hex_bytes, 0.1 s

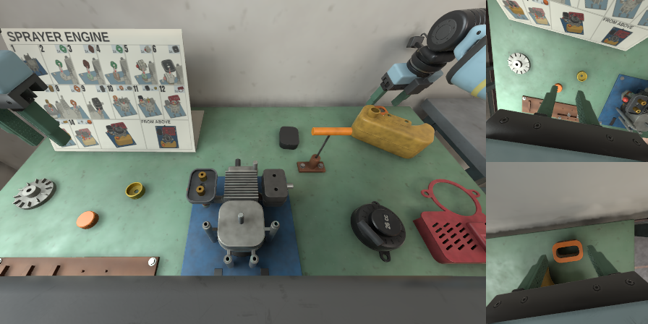R 437 346 475, -2 98 21, 99 0 10, 75. L -319 213 202, 0 100 0, 100 0 0, 36. Base. Head 0 54. Camera 401, 0 81 58, 100 0 0

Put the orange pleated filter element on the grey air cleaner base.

7F97FF8217F57FF839521800800800800800800AD0800800800800800
